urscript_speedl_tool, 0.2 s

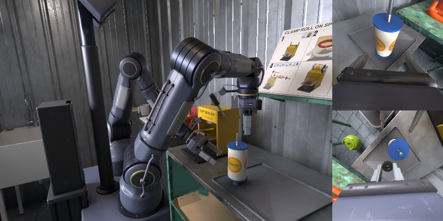R 281 240 707, 0 100 0, 24 0 97, 30. L 186 373 781, 75 54 -39, -42 -7 -91, 106. Base. Camera 493, -1 21 98, 100 6 0

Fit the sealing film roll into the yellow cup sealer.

speedl(in_tool([0.045, 0.069, 0.000, 0.01, 0.00, -0.69]), a=5) # right
rq_move(201) # right
speedl(in_tool([0.035, -0.045, 0.126, -0.19, 0.58, 0.31]), a=5) # left
rq_move(8) # left
set_base([0.000, 0.000, 0.00])
